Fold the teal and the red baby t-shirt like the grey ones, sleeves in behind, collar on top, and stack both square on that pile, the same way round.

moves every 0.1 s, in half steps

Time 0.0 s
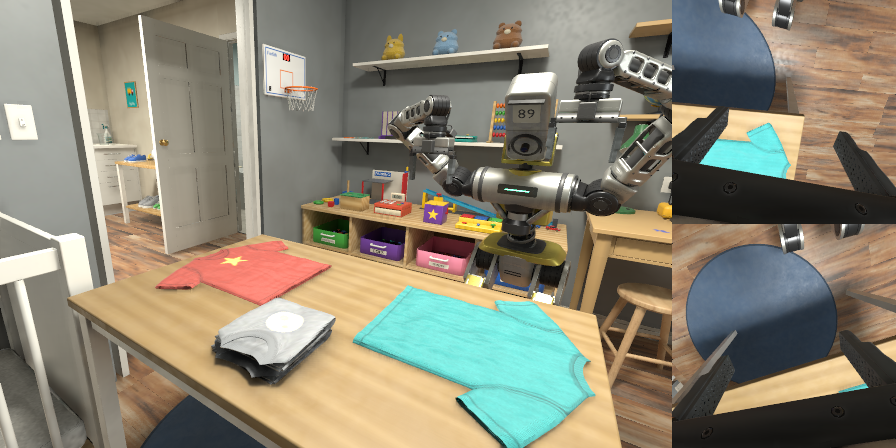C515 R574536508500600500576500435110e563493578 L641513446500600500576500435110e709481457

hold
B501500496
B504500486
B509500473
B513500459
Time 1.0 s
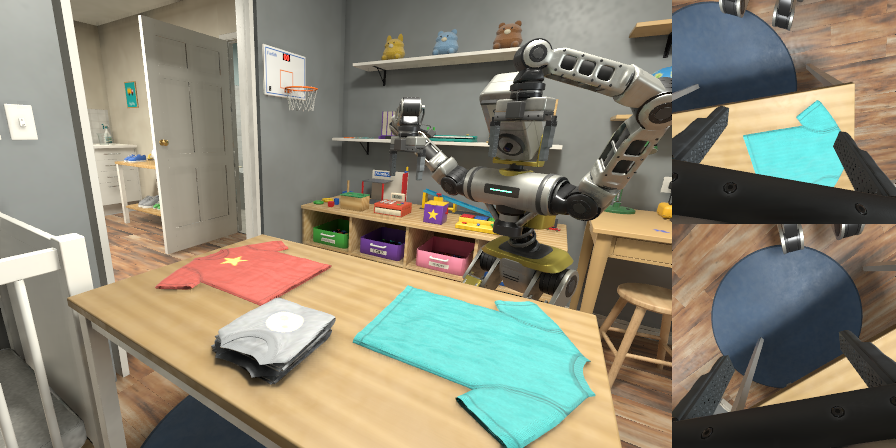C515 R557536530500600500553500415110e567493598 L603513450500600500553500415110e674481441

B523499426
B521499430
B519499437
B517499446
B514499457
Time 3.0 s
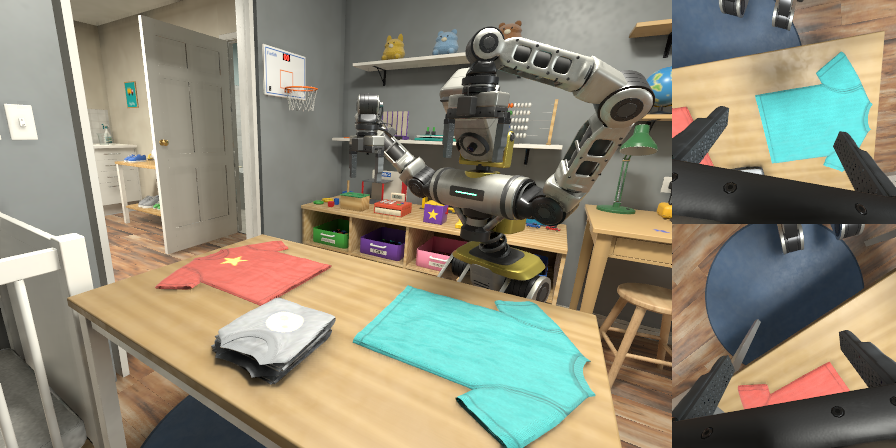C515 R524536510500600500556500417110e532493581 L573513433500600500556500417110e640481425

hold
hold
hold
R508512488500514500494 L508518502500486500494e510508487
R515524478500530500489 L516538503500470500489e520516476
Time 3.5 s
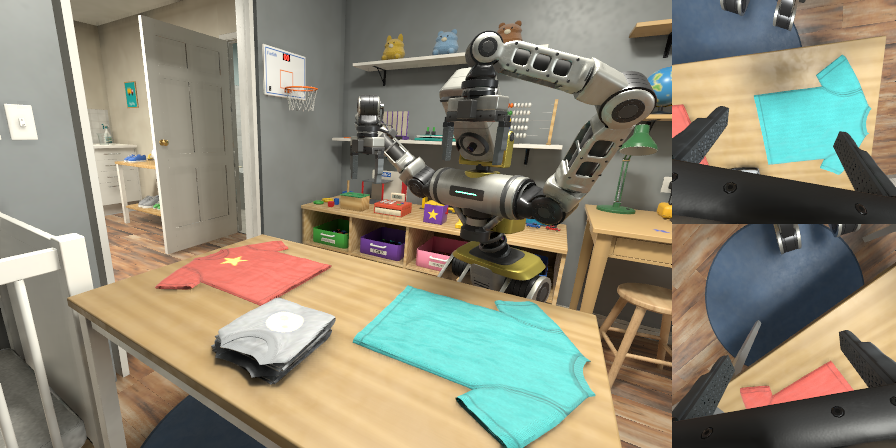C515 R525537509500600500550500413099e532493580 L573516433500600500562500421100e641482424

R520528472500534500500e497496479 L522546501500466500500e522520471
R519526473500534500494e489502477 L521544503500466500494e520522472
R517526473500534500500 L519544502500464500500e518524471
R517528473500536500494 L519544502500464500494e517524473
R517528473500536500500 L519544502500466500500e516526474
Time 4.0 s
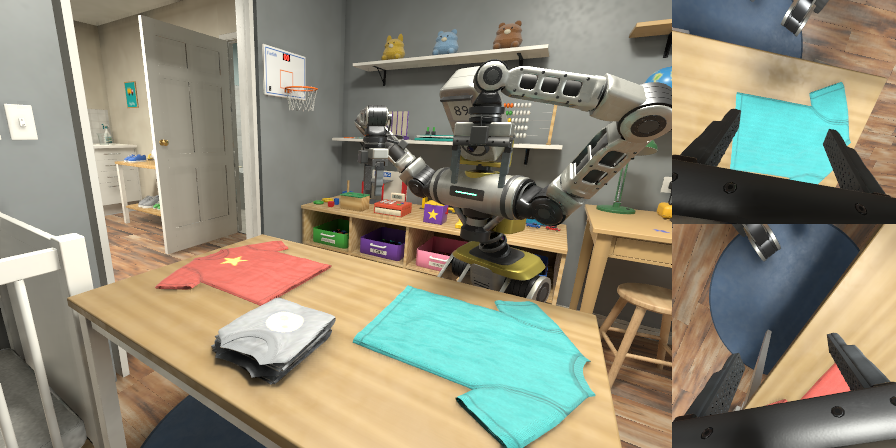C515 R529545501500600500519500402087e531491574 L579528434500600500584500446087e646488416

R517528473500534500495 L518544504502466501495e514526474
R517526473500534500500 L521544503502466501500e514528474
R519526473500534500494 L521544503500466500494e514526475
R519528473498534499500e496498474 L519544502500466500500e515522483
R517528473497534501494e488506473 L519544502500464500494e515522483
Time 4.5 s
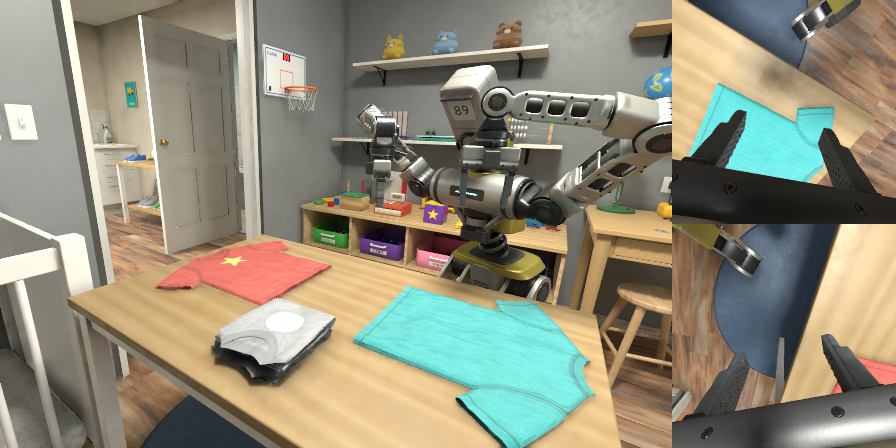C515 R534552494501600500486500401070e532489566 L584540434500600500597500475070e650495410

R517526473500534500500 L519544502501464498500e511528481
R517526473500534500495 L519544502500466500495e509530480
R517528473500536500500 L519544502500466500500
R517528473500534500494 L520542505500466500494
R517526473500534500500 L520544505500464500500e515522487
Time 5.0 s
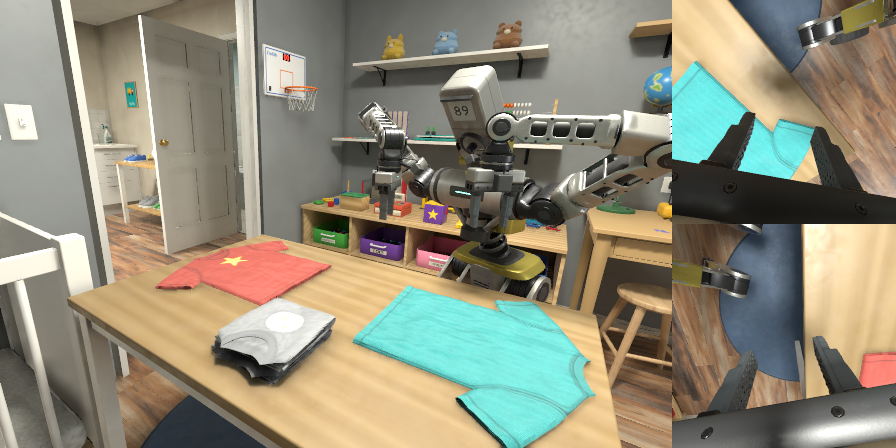C515 R539560486500600501456501410059e533488557 L589552435500600500600500508059e654501405

R517526473498534499494 L519544502500464500494e513530482
R519526473498534499500 L519544502502466501500
R519528473500534500495 L519544502500466500495
R517528473499536502500 L519544502500466500500
R517528473500536500494 L519544502500466500494e509530484
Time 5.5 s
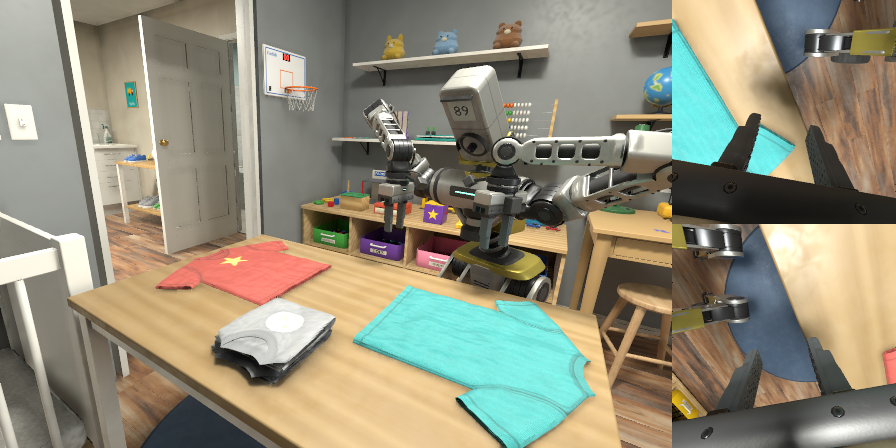C515 R544567479500600500429500430042e536486547 L594564436500600500592500539042e658507402

R519526473500534500500 L521544503500466500500
R516524474500532500500 L519540502500468500500
R509516484500520500500 L512524503500480500500
L504508502500492500500
hold
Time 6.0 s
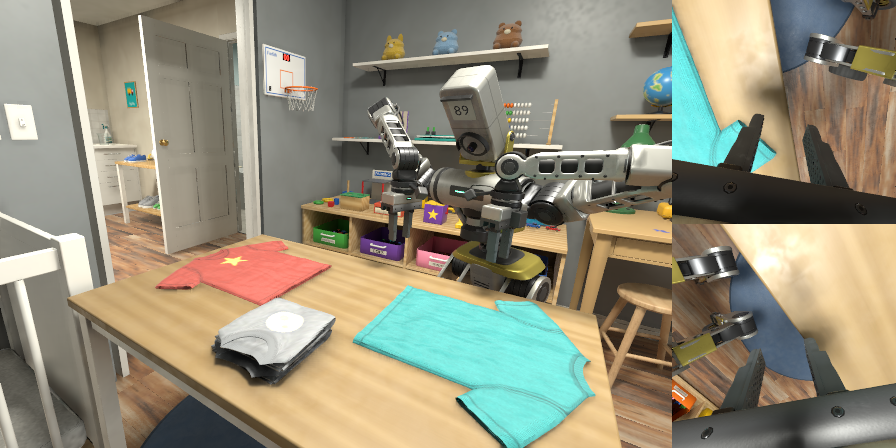C515 R546571475500600501417500444042e539485539 L598571437500600500583500556042e660513400

hold
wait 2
B502500504
B508500515
B516500532
L499502497 B524501548
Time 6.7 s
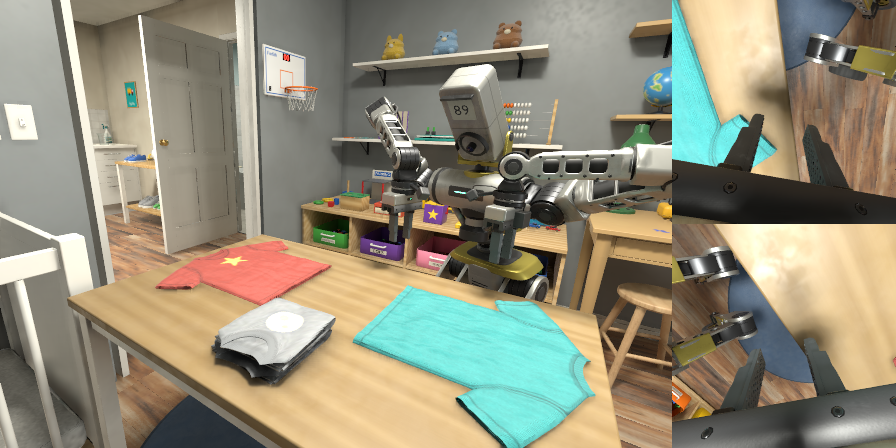C515 R546571470500600500420500440042e536485534 L599571434500600500580500560042e662512400

R501500498 B531502559
L501500498 B534502566
R501500498 B535502568
L502500501 B534502565
B530502558
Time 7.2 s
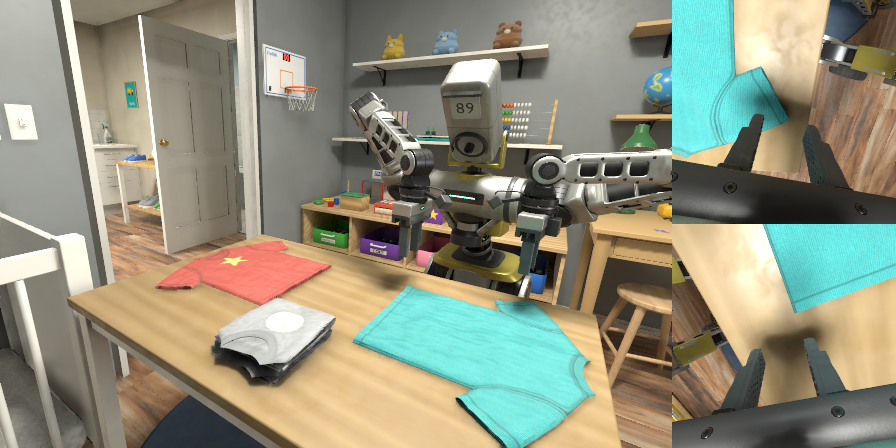C515 R547571441500600500436500423042e522485500 L607571418500600500564500577042e676513400

B523501546
B516501531
R499500502 L499498502 B507500515
L497500501
hold
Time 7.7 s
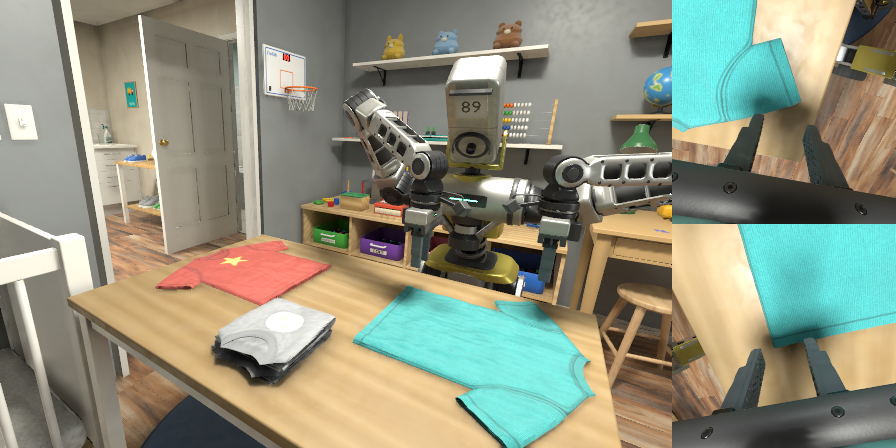C515 R549571428500600501445501417042e518486486 L611571412500600500556500583042e682513402

hold
hold
hold
R497524505500500500497 L497524501
R493550510500500500494 L494550504500500500497
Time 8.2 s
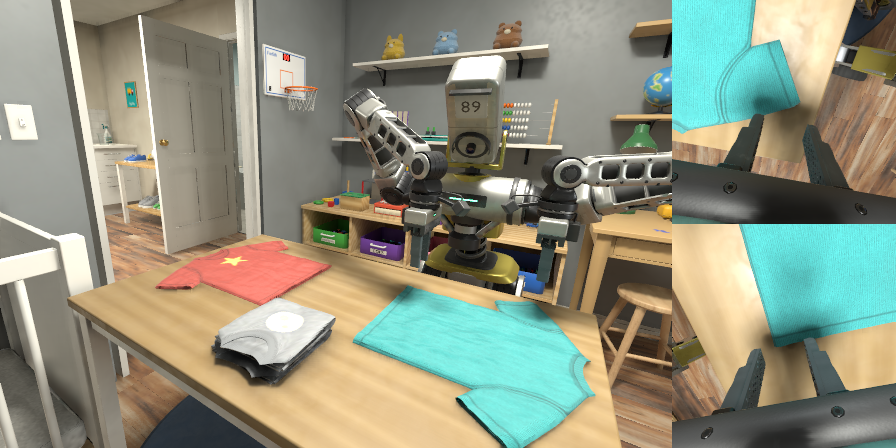C515 R549572429500600500444500417042e518486486 L611572413500600500556500583042e682513401

R490562513 L492562503
R491558514 L492558503
R496546509 L495544502
R499532502 L499532502
R500526500 L502526501
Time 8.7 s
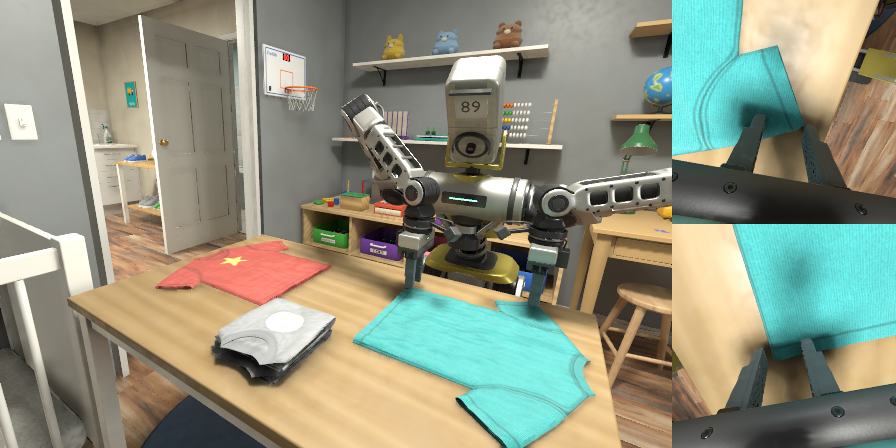C515 R547586432500600501444500417036e517489481 L609586413500600500556500583039e678516397

R500524500 L500522500e498520490
R500514500 L500514500
hold
hold
hold
R501502498 L498502499
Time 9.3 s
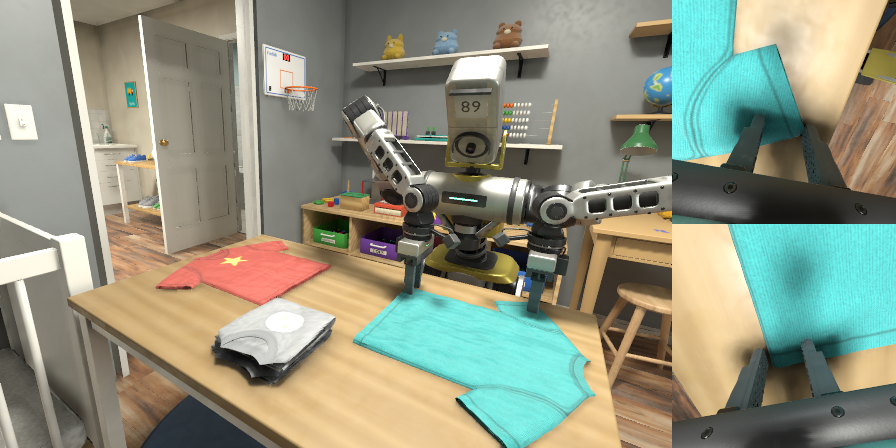C515 R547590432500600500444500417036e517491479 L609590413500600500556500583039e677519396

R499506497 L498506499
R499508497 L498508499
R501506498 L498506499
L498504499
R500504500
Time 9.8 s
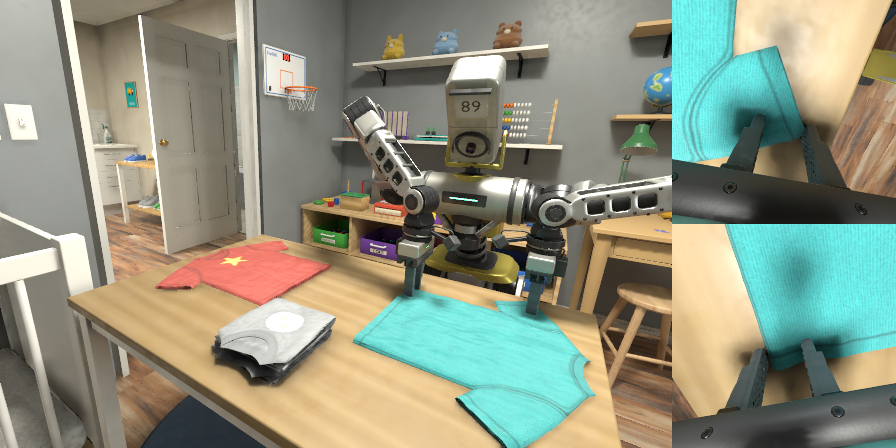C515 R547591431500600500444500417036e517491479 L609591413500600500556500583039e677519396

hold
hold
R499504497500500500495 L499504497500500500493
R497504497500500500490 L497504497500500500490
R497504497 L496504494500500500494
R497504497501500498493 L496504494500500500490
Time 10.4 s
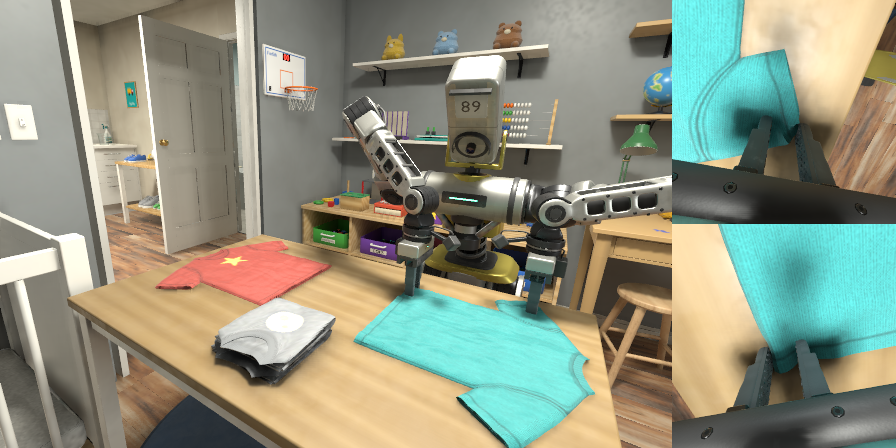C515 R547591430499600500444499417019e517491479 L608591413499600499556501583020e676519396

R496504494 L496504494500500500495
R495504496501500498496 L498504495501500498497
R495504496 L496504494
R495504496500500500495e506500496 L498504495500500500493
R496504494 L496504494
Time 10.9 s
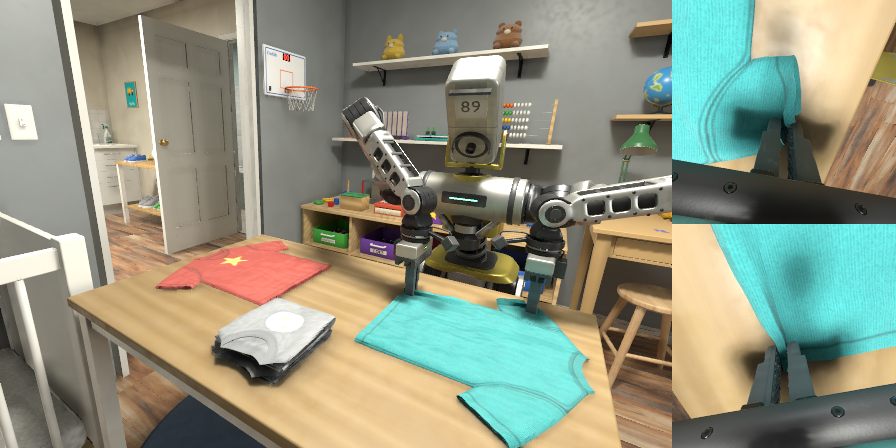C515 R546591429500600500444500417009e517492478 L607591411500600500556500583009e676519395

R498504495502500501497 L498504495500500500497
R498504495 L496504494
R497504497500500500503e490510498 L496504494501500498503
L498504495
R498504499 L501504498500500500497
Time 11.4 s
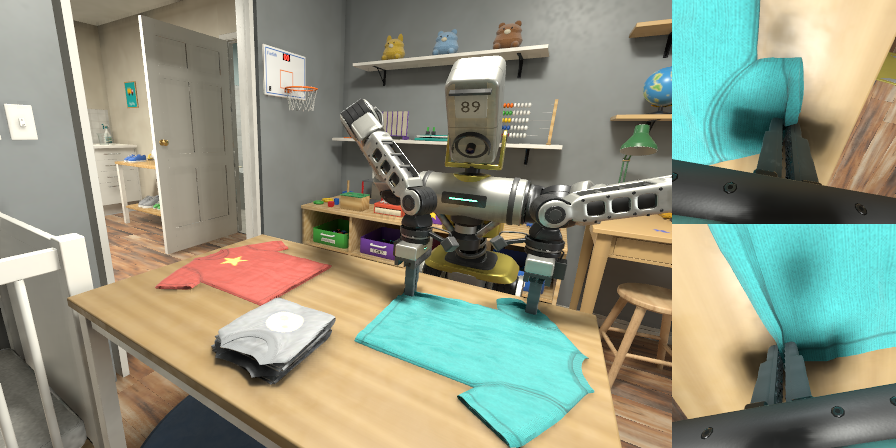C515 R546591428500600500444500417005e516493478 L607591410500600500556500583006e675519395

L501504498
R498504499500500500495
hold
hold
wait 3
R498500499505498498500 L500484496503500497500
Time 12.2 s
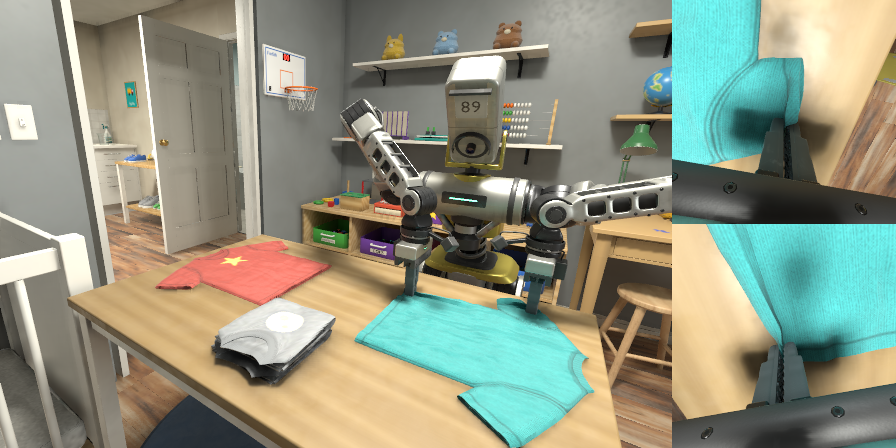C515 R545591428500600500444500417003e516493478 L606591410500600500556500583004e675519395

R498494499510498493500 L495466491507500494500
R497490497510500492500 L488456483509500495500
R496488494512502492500 L484456477510500493500
R495490491515500491500 L481460469510500492500e473476496
R493490490516500490500 L476464462512500492500e465476495
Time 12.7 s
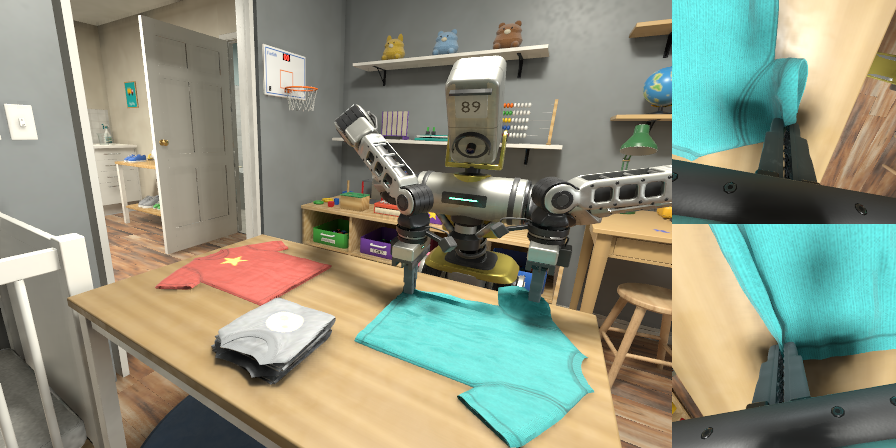C515 R544588427507599510445512418003e512497476 L603580405505600508555490583004e671515395

R492490490516500490500 L472468456512500492500
R492490488517500488500 L469474453513500491500
R491492485517500488500 L466480449514500489500
R491492487518500489500 L463484446513500491500
R493494486519500487500e494542475 L463492446515500491500
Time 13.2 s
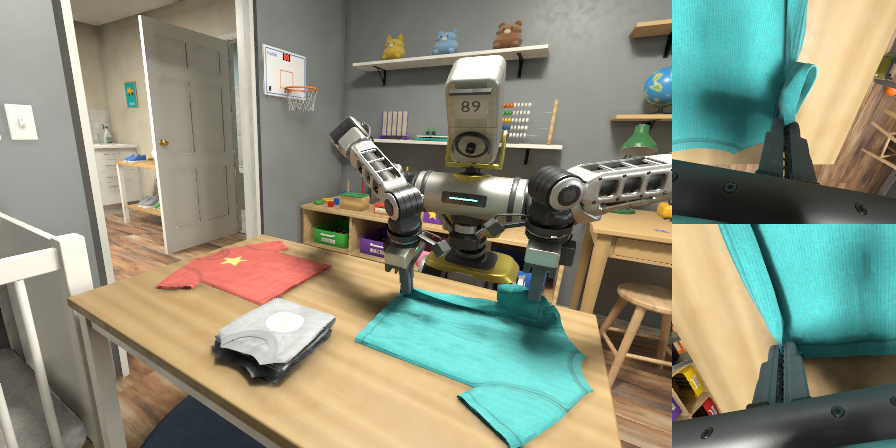C515 R542586424517595526447531421003e509505471 L595573392514597521554475581004e658512392

R491496485519500487500e489550475 L465500447515500491500
R489498486518500489500e496546474 L465508447513500491500
R491500487518500489500 L468512450513500491500
R494502489518500490500 L471520453513500491500
R493504490516500490500 L473526459510500492500
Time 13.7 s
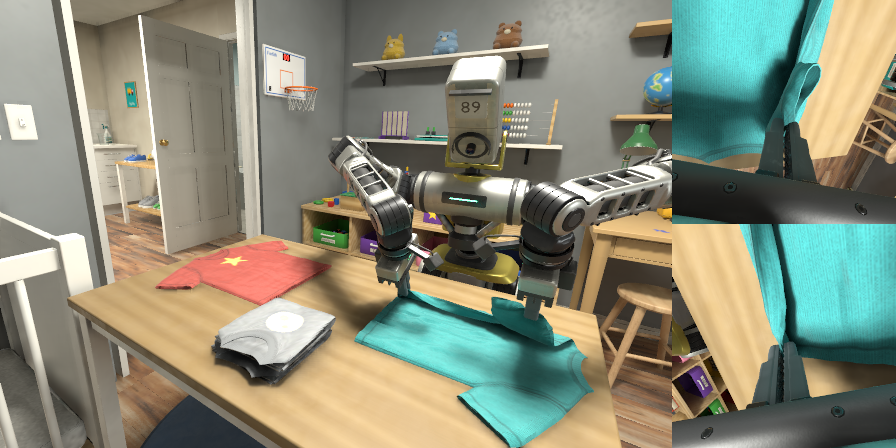C515 R540585420528587541451550428003e509516464 L586576378522592534551460576004e639517388

R493504492513500491500 L477532468510500493500
R496506494513500491500 L483536475510500493500
R498508495512500492500 L490540480507500494500
R499508497510500493500 L492538488506500496500
R500506500 L498524495503500497500
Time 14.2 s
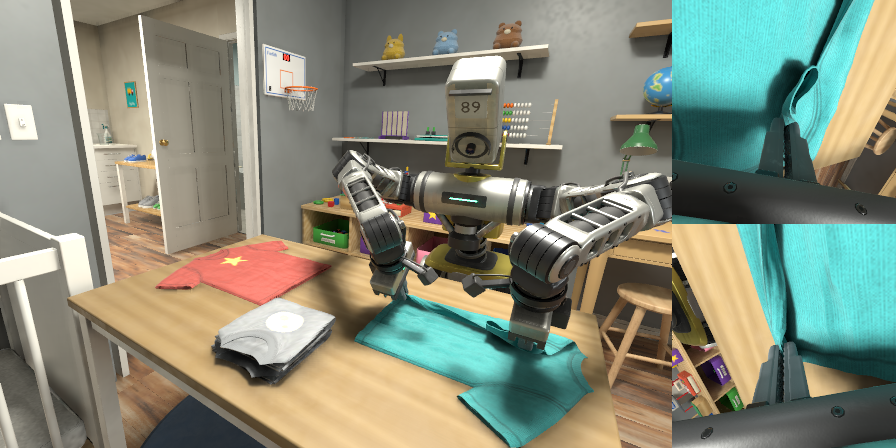C515 R539587418534579551456561434003e512524460 L581585372527587541549451572004e627527387

hold
hold
L500500500
hold
hold
R498496499500500500512 L498498499500500500511
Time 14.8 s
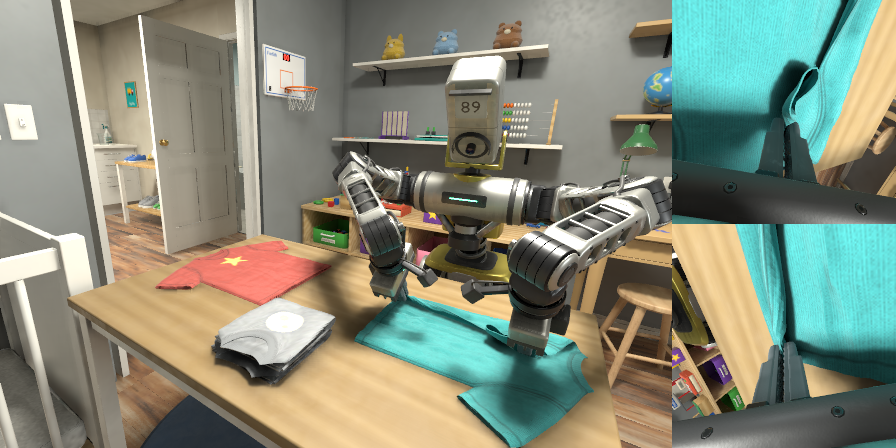C515 R539587418534579551456561434006e512525459 L581586372528587541548450572007e626527387

R497494497500500500527 L499496497500500500526
R497492497 L499496497
R498494495 L497494497
R492492488497500503500 L491492487497500501500
R488490479490500507503 L486490478497500503504
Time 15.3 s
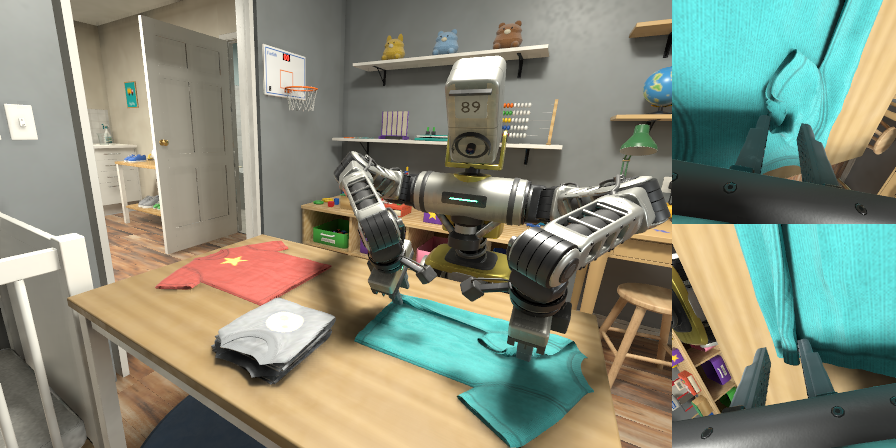C515 R537585416533580549455560433033e513524459 L580584370527587540549451573034e625527388

R483488475488498508500 L483490475494500504500
R482488472487498509500 L481488474493500506500
R478482466481500513500 L477484465487500509500
R475478460472500518503 L473478454478500514503
R473474459468500521500 L470474451475500517500
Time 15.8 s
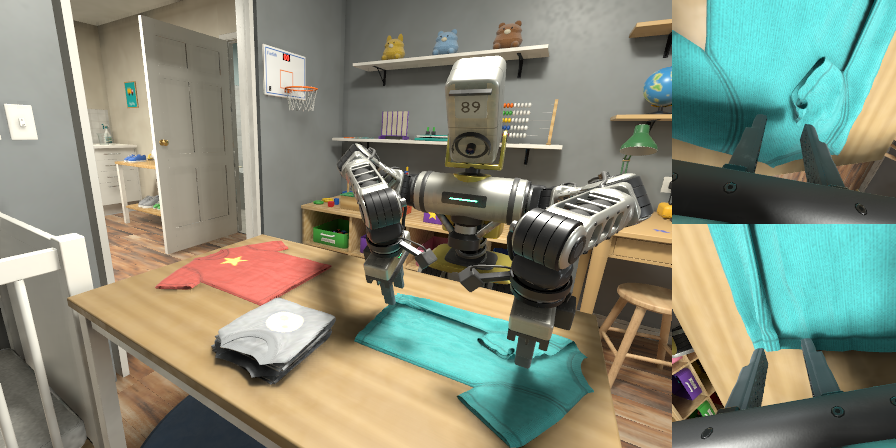C515 R531580407522592533449540424036e514520460 L574580360519594529552466578037e619526390

R472476456468500521500 L470476451475500517500e491478509
R473484454468500521500 L470484451473500516500
R472490456468500521500 L470490451472500518503
R472494456469500519500 L471494449472500518500
R475494460472500518500 L473494453475500517500
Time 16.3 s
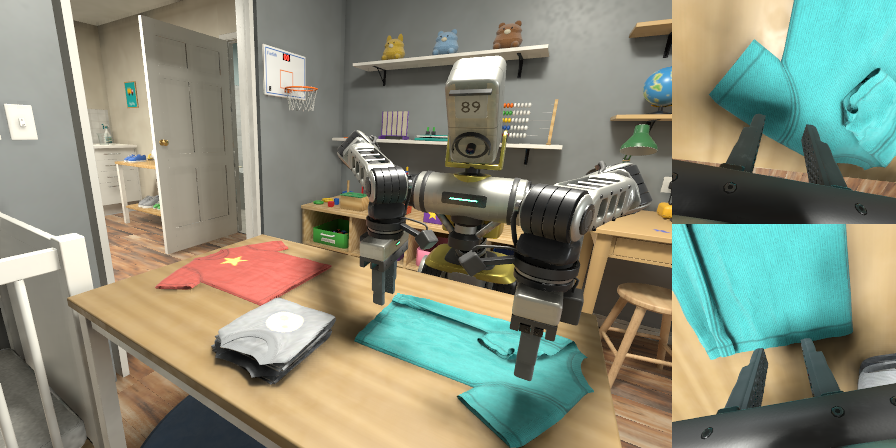C515 R524577395504600505445507417036e514512463 L566576347503600505555494583040e619522391

R483496475482500511500 L482498472484500510500
R495498491 L493500490
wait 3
L500500500
hold
R500502500
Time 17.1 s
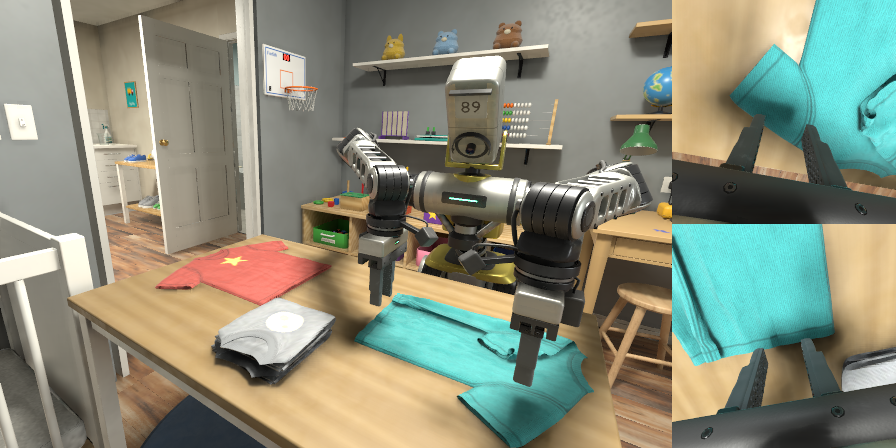C515 R522576393501600500445500417036e514511464 L564576344500600500555500583040e619522391

hold
hold
hold
B504500500
B516500500
B529500500
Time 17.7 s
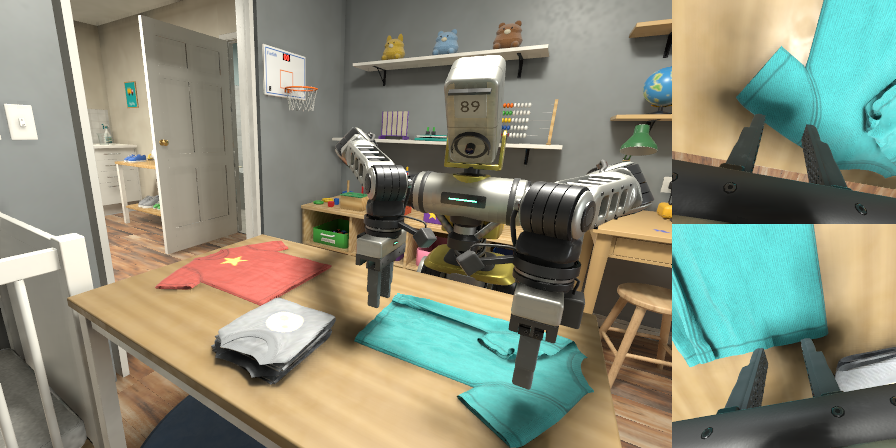C515 R520576390500600500445500417036e513511462 L562576341500600500556500583040e617522389

L499504497500500500500 B534500500
B527500500
R501498503
R503498503499502502500
hold
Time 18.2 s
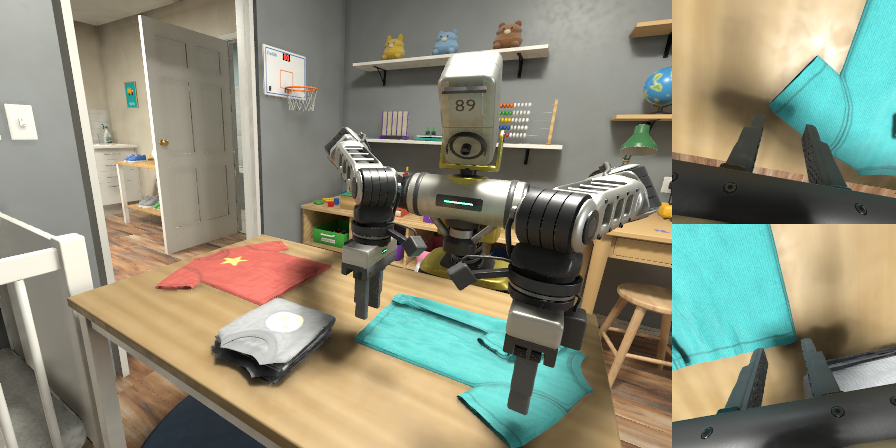C515 R515576383500600500444500417036e507511453 L557576334500600500556500583040e612522380

hold
hold
hold
R498522499500500500495 L497522497500500500494
R495544496500500500490 L494544493500500500488
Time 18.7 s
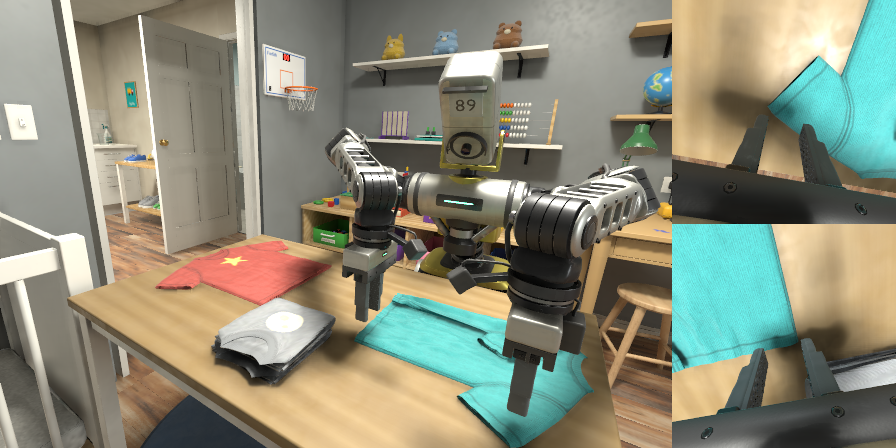C515 R515578383500600500444500417036e507511453 L557578333500600500556500583034e612523380

R495554496 L493556490
R495548496 L493550490
R496536498e490526493 L495536496
R498524499e488522497 L498524499
R500516500 L502516501
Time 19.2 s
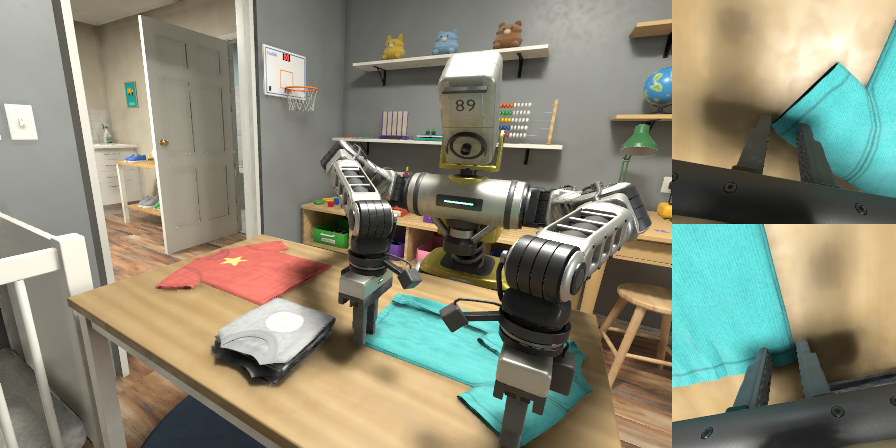C515 R514589382500600500444500417026e505518451 L555589332500600500556500583028e609529379

R503514499 L503514499
R502510501 L501508498
L500504500
R501504503 L501504503
R503504503500500500494 L503502503500500500493
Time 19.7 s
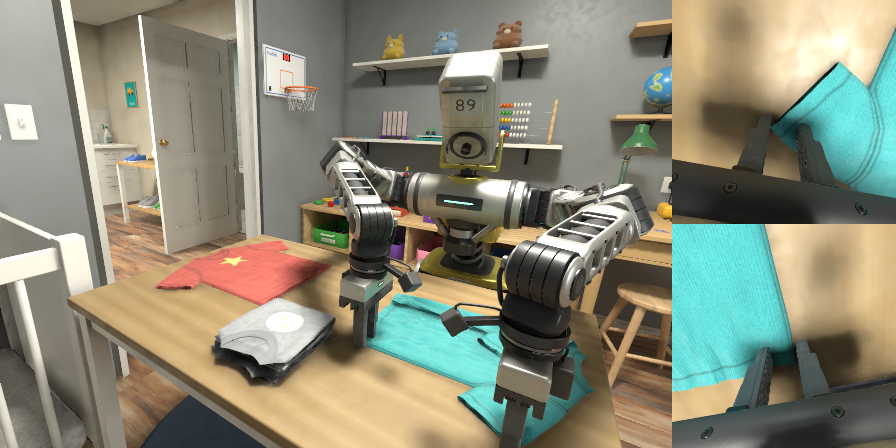C515 R514591382500600500444500417026e504518451 L556591332500600500556500583028e610530379

R504504506 L504504506
R504502506500500500494 L504504506500500500494
R504504506 L504502506
R502504505500500500494 L504504506500500500495
R504502506 L504504506
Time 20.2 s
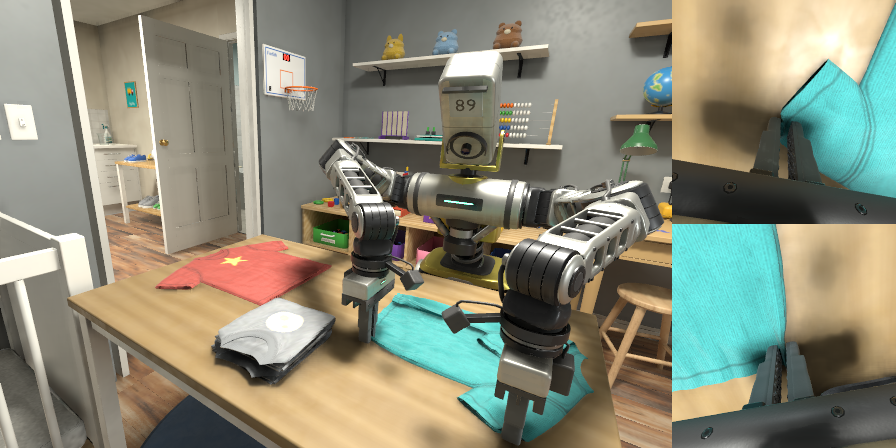C515 R516591383500600499444499417008e504517452 L557591333500600500556500583010e613528378

R502504505 L504504506
hold
hold
hold
R502504501503500499495 L502504501503500499495
L502504501502500501495
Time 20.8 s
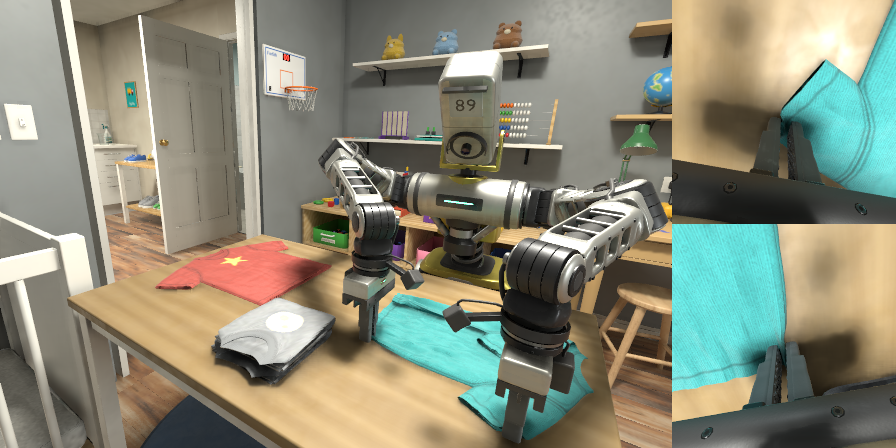C515 R516591384500600500444500417004e503517452 L557591334500600500556500583004e614528378

R500504500 L500504500500500500500
hold
hold
hold
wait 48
R501496503497500503500 L502484505497500501500
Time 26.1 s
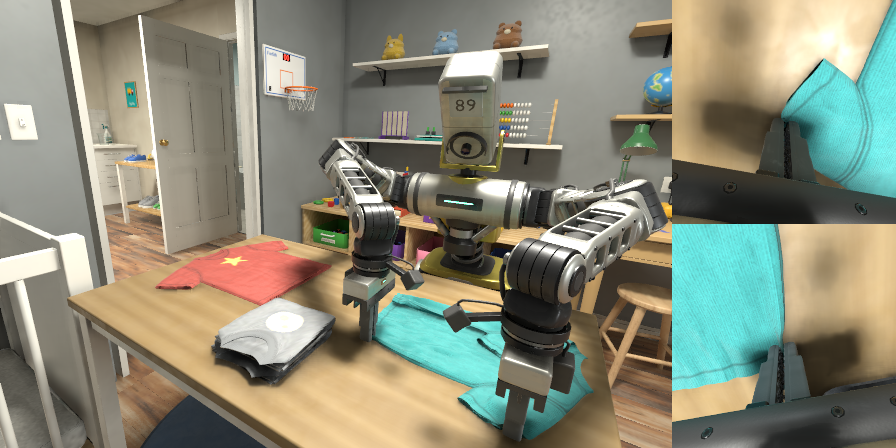C515 R516591384500600500444500417004e503517452 L557590334500600500555500583004e614528378

R503490503491500505500 L507466510497500503500
R504486506488500508500 L513454519493500506500
R505484509488500508500 L518454528493500506500
R508484512487500509500 L524456538491500505500
R509484515486500511500 L530460545490500507500
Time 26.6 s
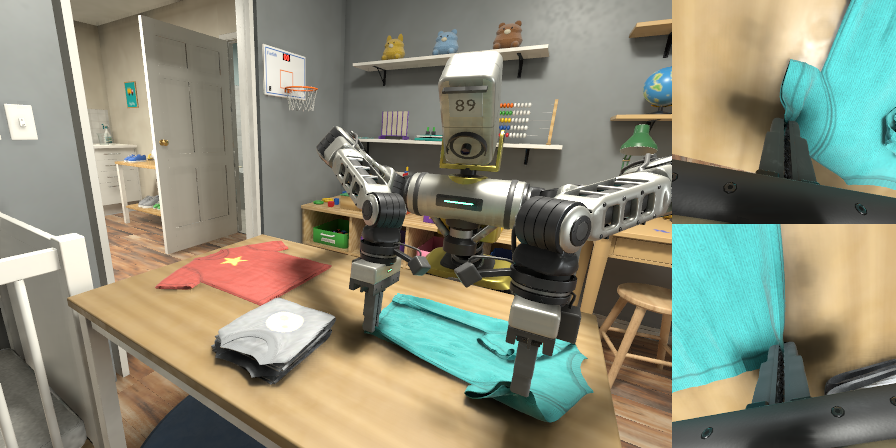C515 R518587386492599489445486418004e502510457 L562579342495600492555509583004e627518378

R512486517483500512500 L537466553490500507500e576456513
R513488519482500511500 L539472558490500507500
R514490522482500511500 L541478565490500507500
R514492522482500511500e498476523 L544484567490500508500
R514494522482500511500e497480521 L544492567490500508500
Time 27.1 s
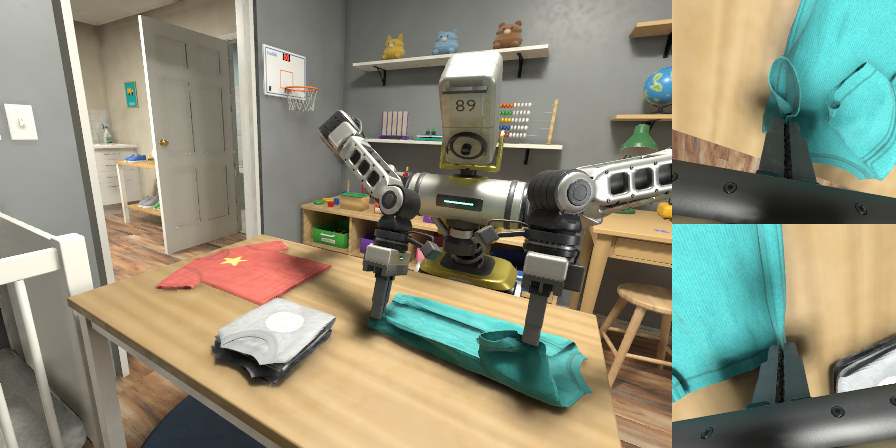C515 R521584391482595474447469421004e503501464 L572573356489598483554520582004e648509382

R514496522482500511500e501482518 L542498568490502507500
R514500522483500512500e501486512 L542506566489502506500
R513502519483500512500e507486508 L540512560489500506500e558522509
R510504516483500512500e511486505 L537518554490500507500
R510506516484500510500e509492500 L533524548493500506500
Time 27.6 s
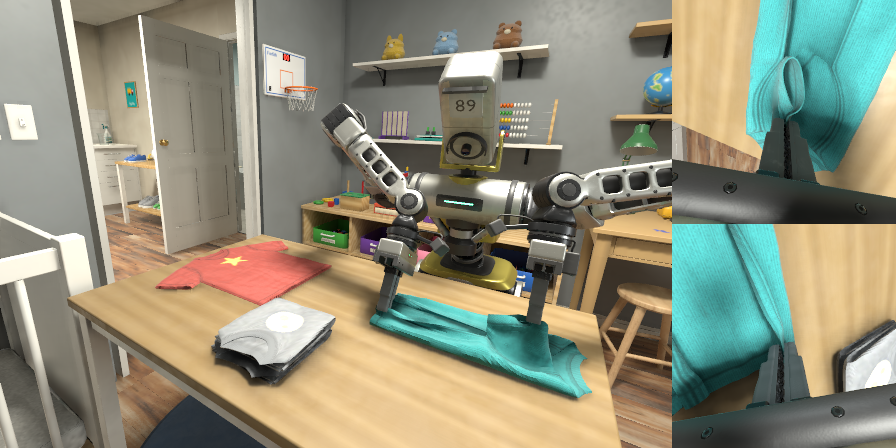C515 R525584397472586458452449428004e504496467 L584575374481594472552534578004e664512386

R509508513487500509500e504500495 L527530541493500506500
R507510510487500509500e503504493 L522536534491500505500e522528499
R506512507488500508500e504506491 L516540523494500504500e515538491
R502512505491500505500 L509538513497500503500
R501508503495500502500 L504524506497500501500
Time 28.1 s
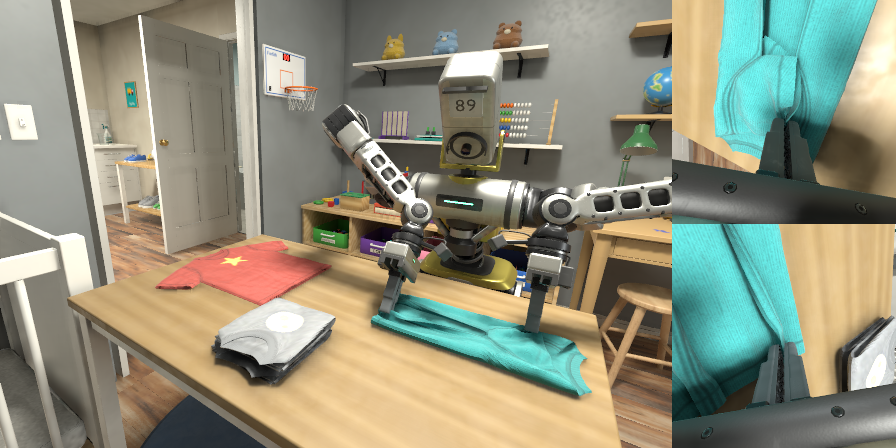C515 R526587399466579449456439434004e505497466 L588585381478592467551540576004e670519385

R500504500
hold
hold
L500500500
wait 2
R500498500
hold
L500500500499500502500
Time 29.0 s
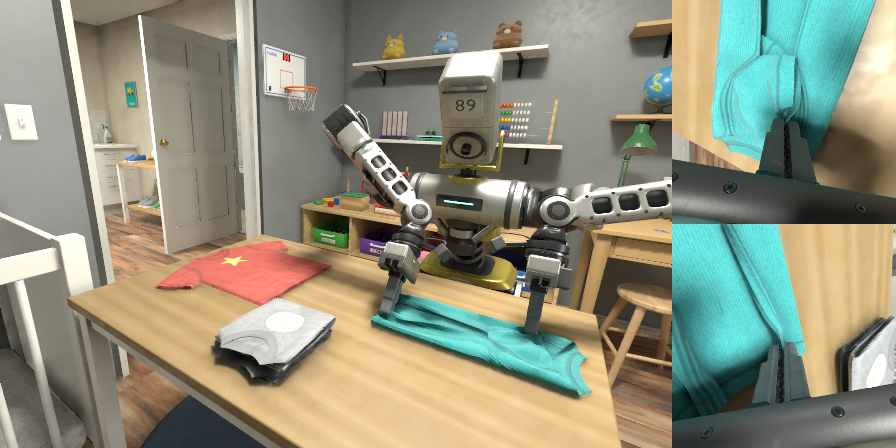C515 R526587399466579449456439435004e505497465 L588585381478592466551540576004e670519385

hold
hold
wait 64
R500498500500500500510 L500500500500500500510
R502494501500500500522 L501498503500500500523
R501492503 L503496503
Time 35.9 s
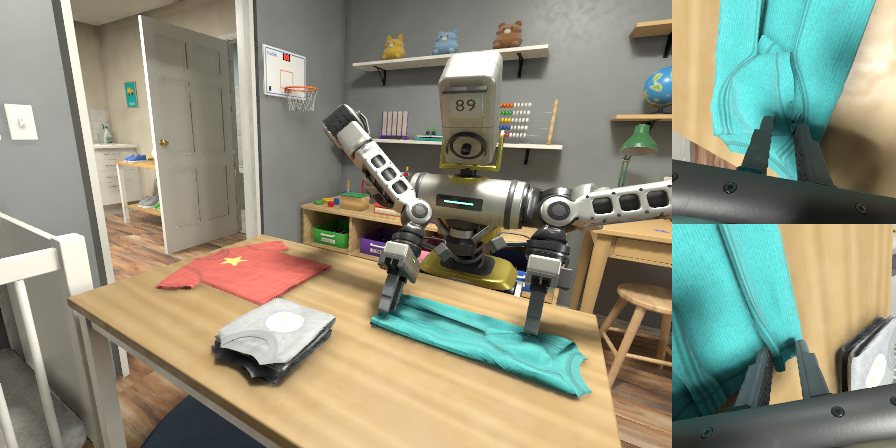C515 R526587399466579449456439435026e505497466 L588585381477591466551541576027e670520385

R504490506502500501500 L504494506
R515482520509496500500 L513484519505496498500
R525474536516490499500 L519474531510492498500
R524472540520482500500 L504472528511482501500
R520476533521474503503 L486478520513474501500
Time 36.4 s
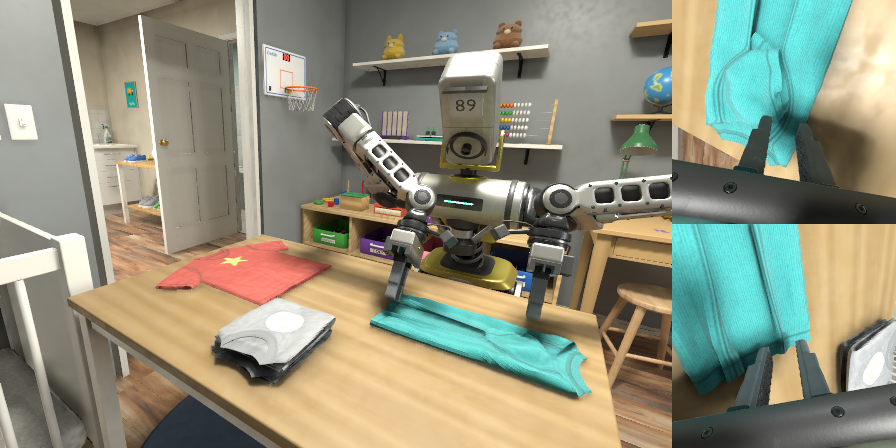C515 R531581406470584454461445426026e505493471 L591580386479593470545537581027e671518387

R517480530522472504500 L476480513514470502500
R517480530522472506500 L474478512514470502500
R517478530522472506500e496488522 L474478512514470502500
R515480529522470504500 L471480511514468502500
R512486521518470504500 L456486509513466500500e440464497
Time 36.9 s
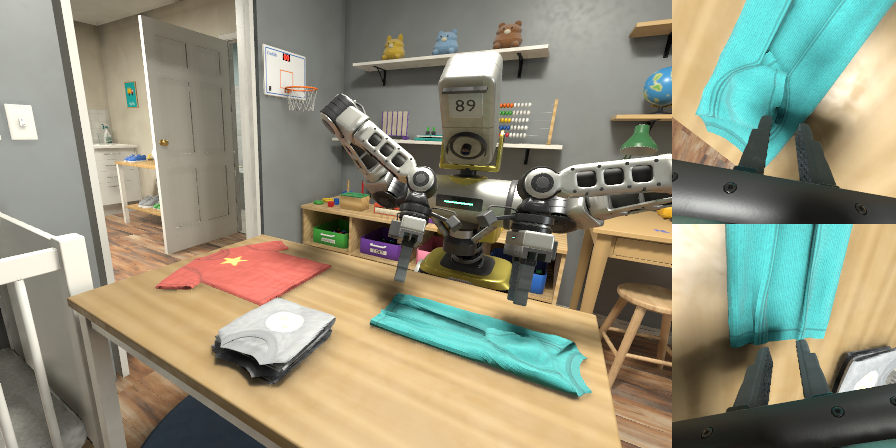C515 R535575414477591465486461409029e503490477 L584574390485596477519525595027e661511385

R508496512514468502500 L439494507510466498500
R504502511513468501500 L431496506508466497500
R505500509511468501500 L431498506509466495500
R507500510511466501500 L431498506511466496500
R506500511511466501500 L430496508510466498500
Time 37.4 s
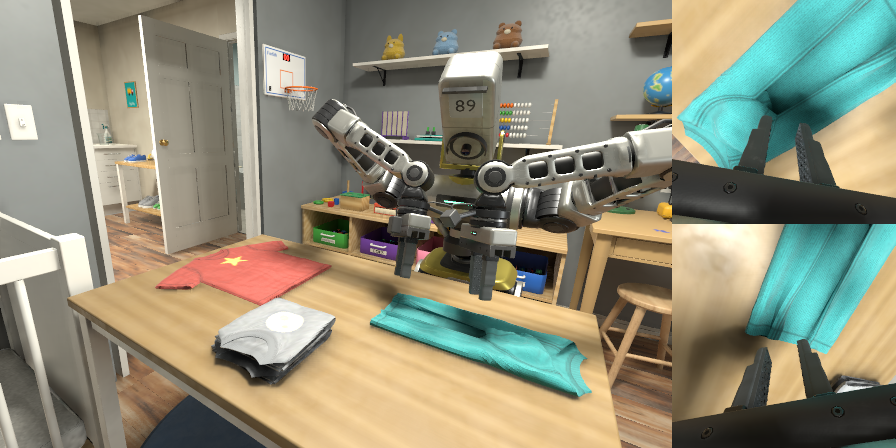C515 R537575417486594470515472405029e497494479 L566573391496599484488516598027e637504384

R505500509511466501500 L430496508508466497500
R505500509513466501500 L430496508508466497500
R504502511513468501500e489510499 L431496506508466497500e422498517
R506500511513468501500e491508500 L431496506508466497500e425500520
R506500511511468501500e489510499 L430496508508466497500
